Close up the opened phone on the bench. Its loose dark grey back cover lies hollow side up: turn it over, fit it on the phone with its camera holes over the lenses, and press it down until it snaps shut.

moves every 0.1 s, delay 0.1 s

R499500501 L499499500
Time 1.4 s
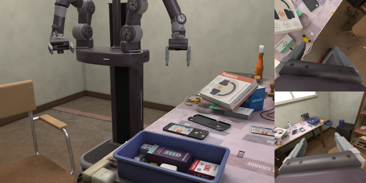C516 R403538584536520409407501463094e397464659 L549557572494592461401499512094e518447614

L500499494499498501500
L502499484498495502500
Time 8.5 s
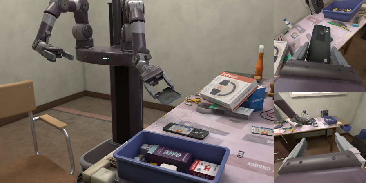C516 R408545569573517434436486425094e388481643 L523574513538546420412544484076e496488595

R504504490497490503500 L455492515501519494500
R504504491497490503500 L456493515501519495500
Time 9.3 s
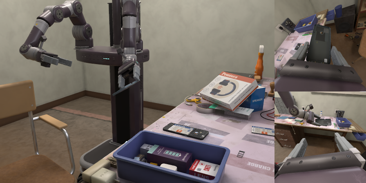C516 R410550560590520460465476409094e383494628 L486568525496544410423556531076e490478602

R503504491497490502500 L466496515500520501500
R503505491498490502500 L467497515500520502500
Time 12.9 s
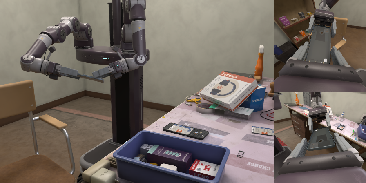C516 R430562546597525501510465407089e391519606 L447565548407530478490535593076e498483584

hold
hold
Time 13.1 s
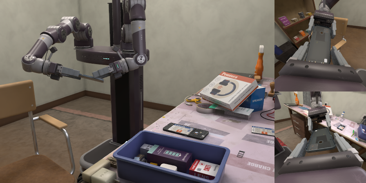C516 R431563546597525501510465407089e391519606 L447565548407530478490535593076e498483584

R500499502500500500496
hold
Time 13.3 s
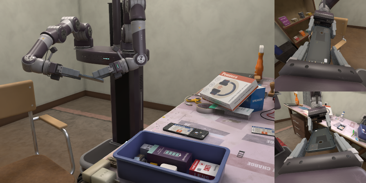C516 R431563546597526501510465407085e391519606 L447565548407530478490535593076e498483584

R500499502500500500496
hold
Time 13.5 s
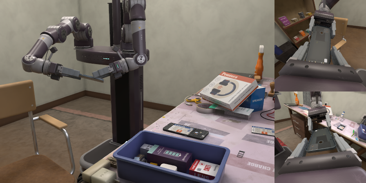C516 R431563546597526501510465407081e391519606 L447565548407530478490535593076e498483584

R499499501500500500496
hold
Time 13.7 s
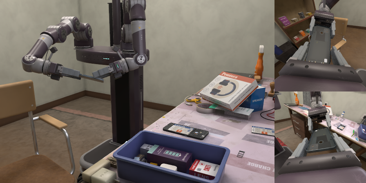C516 R431563546597526501510465407077e391518606 L447565548407530479490535593076e498483584

R500499502500500500496
hold
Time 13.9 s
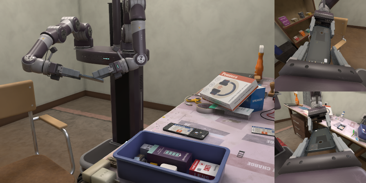C516 R431563546597526501510465407076e391519606 L447565548407530479490535593076e498483584

R500499502500500500496 L500499501500500500500
hold
hold
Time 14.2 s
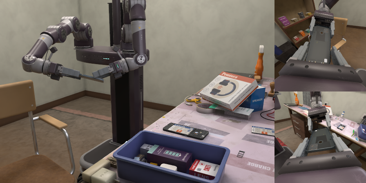C516 R431563546597526501510465407076e391518606 L447565548407530479490535593076e498483584

L499498501500500500518
hold
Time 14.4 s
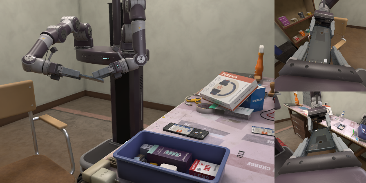C516 R431563546597526501510465407076e391518606 L447565548407530479490535593076e498483584

hold
hold
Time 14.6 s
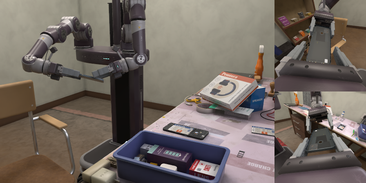C516 R431563546597526501510465407076e391518606 L447565548407530479490535593094e498482584

L500496502
L501491505
R500499502502500500500 L499486507
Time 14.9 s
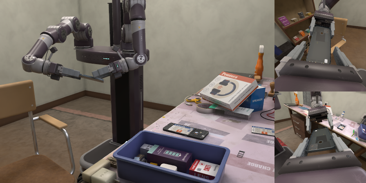C516 R431563546597526501510465407076e391519606 L447564548407530479490535593094e498482584

R500499502508502500500 L496483507
R500499501516505500500 L492483506
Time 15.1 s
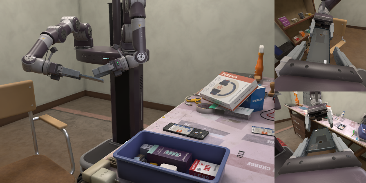C516 R431563546597526501510467406076e391519606 L447562549407530479490535593094e498480586

R500498501524507500500 L487485505
R499499501533509500500 L486489504
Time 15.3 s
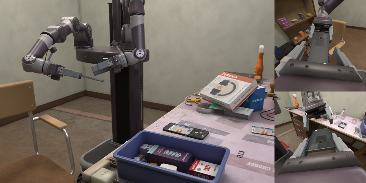C516 R431563546597525501507478403076e391518605 L445558550407530479490535593094e497476588

R499499501540511501500 L489493502
R500499501546512501500 L493496501
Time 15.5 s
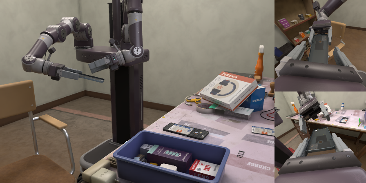C516 R431563546597525501499510400076e391517605 L442556551407530479490535593094e494474589

R500499502549513501500
R500499502550513501500 L499499502
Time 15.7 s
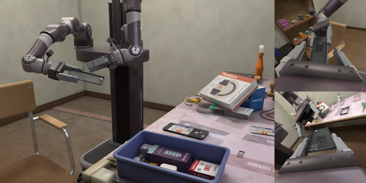C516 R431563546597525501492536407076e391517605 L441555551407530479490535593094e494474589

R500498501551514501500
R500499501551514501500
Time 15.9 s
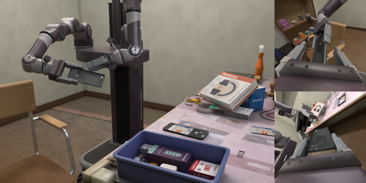C516 R431563546597525501484568428076e391516604 L441555551407530479490535593094e494474589

R500499501551514501500
R500499502551514501500
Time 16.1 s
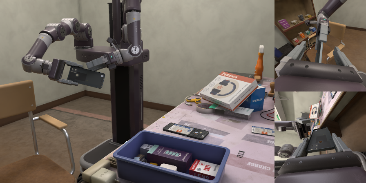C516 R431563546597525501478589461076e391516604 L440555551407530479490535593094e493474589

R500499502551513501500
R499499501550513501500
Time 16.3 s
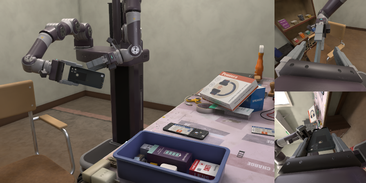C516 R431563546597525501475597500076e391515604 L440555551407530479490535593094e493474589

R499499501548513502500
R500499501544512501500
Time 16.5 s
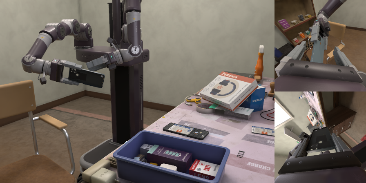C516 R431563546597525501477589538076e391515603 L440555551407530479490535593094e493474589

R500499502538510501500
R500499502531508501500
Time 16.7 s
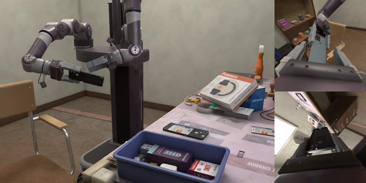C516 R431563546597525501481571568076e391514603 L440555551407530479490535593094e493474589

R500498501523506500500
R500499502517504500500
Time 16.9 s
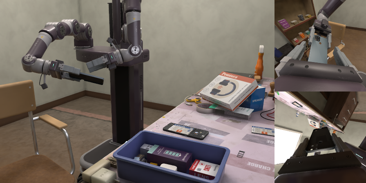C516 R431563546597526501485552584076e391514603 L440555551407530479490535593094e493474589

R500499502511503500500
R500499501506502500500
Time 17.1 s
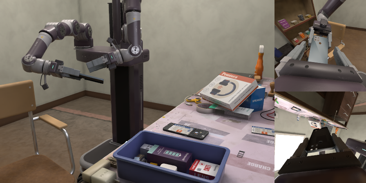C516 R431563546597525501488540591076e391514603 L440555551407530479490535593094e493474589

hold
hold
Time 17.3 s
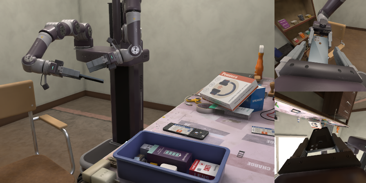C516 R431563546597525501490535593076e391514603 L440555551407530479490535593094e493474589

Re500502500 L498501500e499500493
L497505500500499500500
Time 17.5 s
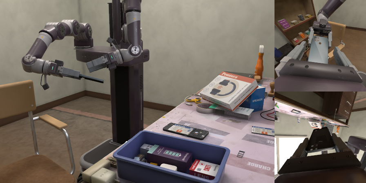C516 R431563546597525501490535593076e391514603 L440555551407530479490535593094e493474589

L496508499500499499500
L496509498500499499496
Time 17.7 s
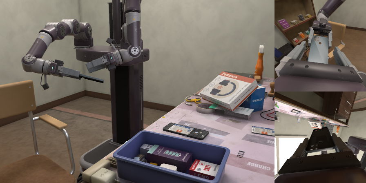C516 R431563546597525501490535593076e391514603 L440556551407530479490535593094e493474587

L496510497
L496510497500499500497
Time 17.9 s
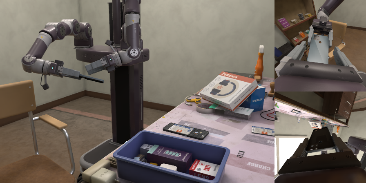C516 R431563546597525501490535593076e391514603 L439558550407531478490535593090e493475586

L497508498
L498505499
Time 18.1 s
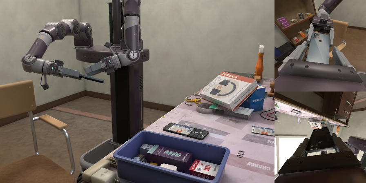C516 R431563546597525501490535593076e391514603 L438561549407531478489535593087e492478584

L499503500
L499501500
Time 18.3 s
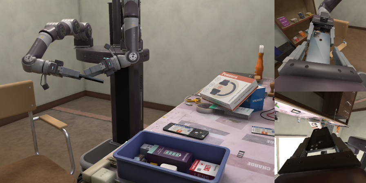C516 R431563546597525501490535593076e391514603 L438562549408531478489535593087e492479583

hold
hold
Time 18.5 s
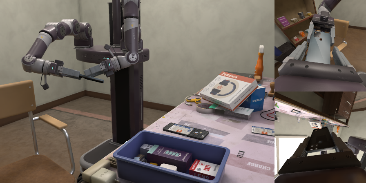C516 R431563546597525501490535593076e391514603 L438563548408531478489535593087e492479583

L500499502500500500496
hold
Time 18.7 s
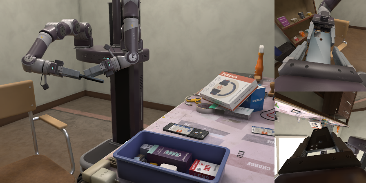C516 R431563546597525501490535593076e391514603 L437563548408531477489535593087e491479583

hold
L500499501500500499496
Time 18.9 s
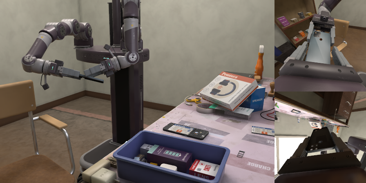C516 R431563546597525501490535593076e391514603 L438563548408531478489535593083e492479583

hold
L499499501499500500496
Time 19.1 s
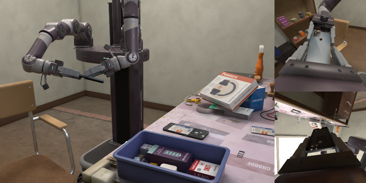C516 R431563546597525501490535593076e391514603 L438563548408531478489534593079e492479583

hold
L499499502500500500496
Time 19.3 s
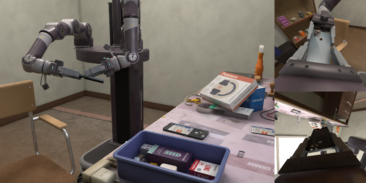C516 R431563546597525501490535593076e391514603 L438563548408531477489535593076e491479583

hold
hold
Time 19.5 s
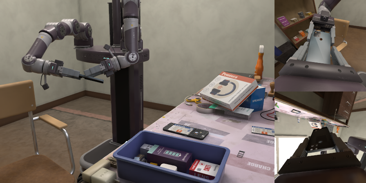C516 R431563546597525501490535593076e391514603 L438563548408531477489535593076e491479583

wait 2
R500499501500500500518
hold
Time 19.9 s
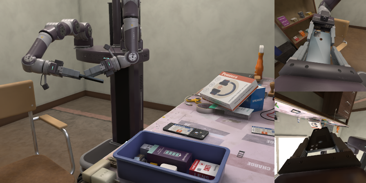C516 R431563546597525501489535593076e391514603 L437563548408531477489535593076e491479583

R500499502 L500499501
hold
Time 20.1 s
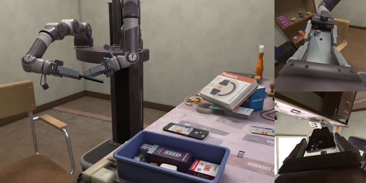C516 R431563546597525502489535593094e391515603 L437563548408531477489535593076e491479583

R495497502 L501499501499499500500
R487495501 L503499500499497500500
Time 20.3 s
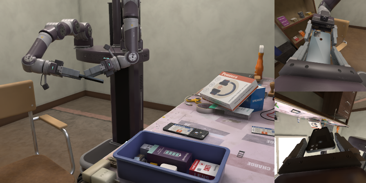C516 R431563546597525501489535593094e391514603 L438563548408531478489535593076e491479583

R481494501 L507499498498493500500
R477494501 L511499496496489500500
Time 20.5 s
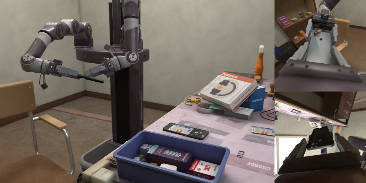C516 R428562546597525501490535593094e389515604 L438563548408531476487535593076e492479583

R476493501 L515500493495486500500
R476492501 L519500489495483499500
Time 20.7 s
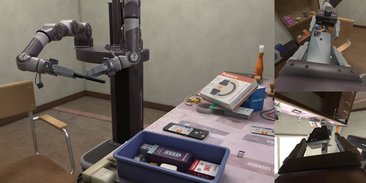C516 R422560546597526501489535593094e385517604 L441563547411530465478539589076e493479586

R480494502e494508501 L522500487495482499500e503500501
R485496502e492509502 L523500485495481499500e502503501
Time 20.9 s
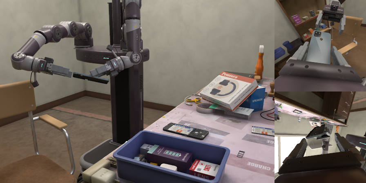C516 R418559546597526501489535593094e384518605 L444563544415529456469541586076e493479586

R492497501e496509502 L524501484495481500500
Re498507501 L525501483496480500500
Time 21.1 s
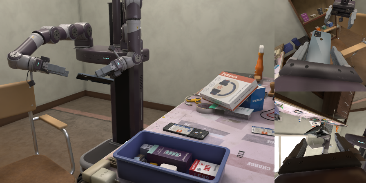C516 R415558546597526501489535593094e382520605 L449564541422528443458544579076e494480586

R500498502 L525500483496480500500
R500499502 L525501483496481500500
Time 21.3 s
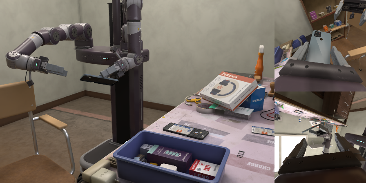C516 R414558546597525502489535593094e382521605 L455564537432526432447547571076e494481587

L526501482497480500500
L526501481498480501500
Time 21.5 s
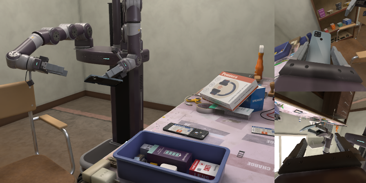C516 R414558546597525501489535593094e382521605 L460564533442524422438549561076e494482587

L526501482498480501500
L526502482498480501500
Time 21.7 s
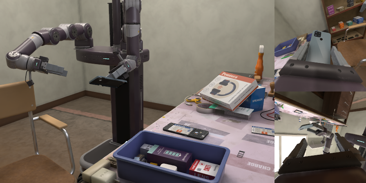C516 R414558546597525501489535593094e382521605 L466565529454522414429549551076e493484586

L527502482498480502500
L527502482498480503500
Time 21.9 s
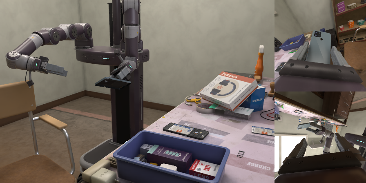C516 R414558546597525501489535593094e382521605 L472566524467521408422549539076e491485586

L527503482499480503500
L527503482500480503500
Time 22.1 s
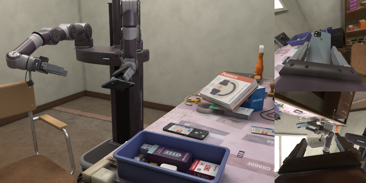C516 R414558546597525501489535593094e382521605 L478566520480519404417548527076e490487584

L527503482500480504500
L527504482500480504500
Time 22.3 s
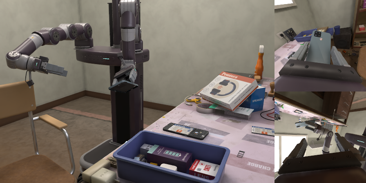C516 R414558546597525501489535593094e382521605 L484567516494519402413547514076e488488583

L527505483501480505500
L526505483501481506500
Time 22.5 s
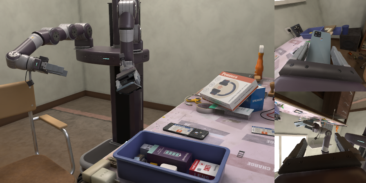C516 R414558546597525501489535593094e382521605 L490569512508519402410544501076e486490581

L526505483501481506500
L526506483501481507500
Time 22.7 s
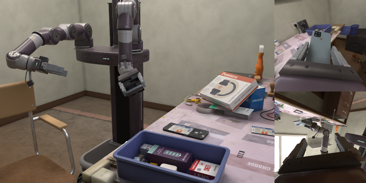C516 R414558546597525501489535593094e382521605 L496570508521520404409541489076e485491579

L525507483501482508500
L525508483502482509500
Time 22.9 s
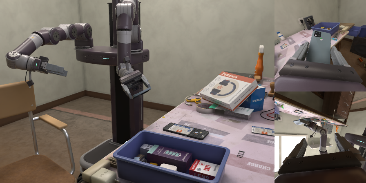C516 R414558546597525501489535593094e382521605 L502572504533522408410537476076e485493577

L524508484502482509500
L524509484502483509500
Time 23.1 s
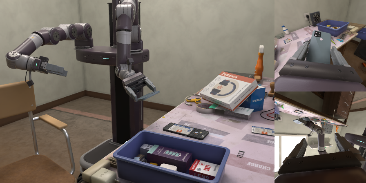C516 R414558546597525501489535593094e382521605 L508574500544526414412531464076e485494574

L523510484501483510500
L523511484501483511500
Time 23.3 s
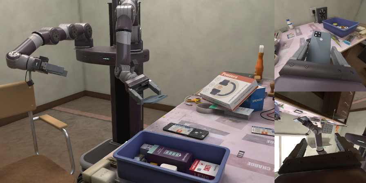C516 R414558546597525501489535593094e382521605 L515577495555531422417525451076e485497570

L521512485501484512500
L520514485501485512500
